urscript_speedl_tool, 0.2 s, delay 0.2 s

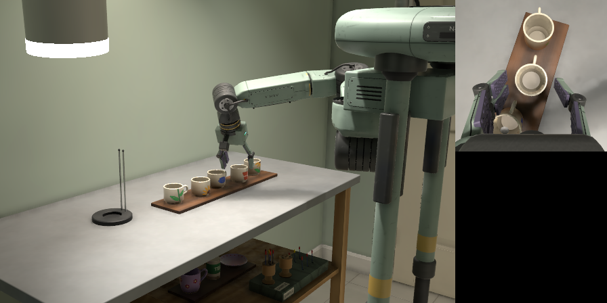R 34 421 1627, 16 88 44, 93 0 -35, 76. Base. Camera 495, 0 23 97, 100 0 0

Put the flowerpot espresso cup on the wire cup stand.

speedl(in_tool([-0.001, -0.001, 0.037, -0.01, 0.00, 0.00]), a=5)
rq_move(116)
set_base([0.000, 0.000, 0.00])
